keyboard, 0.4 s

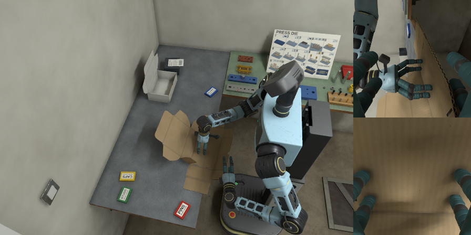R 73 1447 890, -1 100 0, -24 0 -97, 98, tips 18 -57 131, 19 57 131, -19 57 131, -19 -57 131. L 194 1386 723, 3 15 99, 1 99 -15, 80, tips 19 48 131, 19 -48 131, -19 -47 131, -19 56 130. Base. Camera 1462, -5 79 61, 100 6 0

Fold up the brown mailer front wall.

R> x1 L> a59 r10 w18 ring 0 -6 0
